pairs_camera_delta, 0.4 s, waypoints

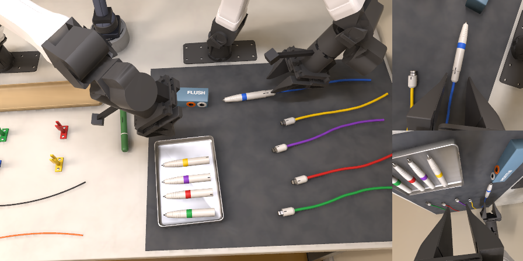R -56 -7 716, 68 27 68, -10 -88 46, 30. L 185 -114 836, -37 44 82, -17 -90 41, 38. Camera 758, -4 -44 -90

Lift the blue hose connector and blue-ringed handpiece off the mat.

R: rotation rx=-0.1 ry=+0.1 rz=+0.0 | L: position x=-1 y=+17 z=+34 rotation rx=+0.5 ry=+1.5 rz=+0.1
